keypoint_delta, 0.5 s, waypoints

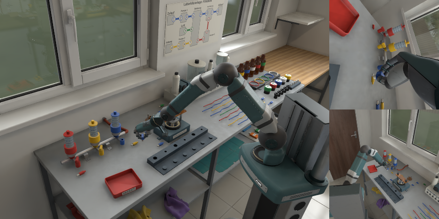R -72 908 1176, -6 92 39, -100 -4 -6, 6, tips 17 37 123, 23 57 124, 5 59 124. Base. Camera 1025, 3 53 85, 100 -5 0

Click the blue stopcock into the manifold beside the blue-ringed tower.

R407509531486501500498500501t502529485i496479489m500490496 B500500500
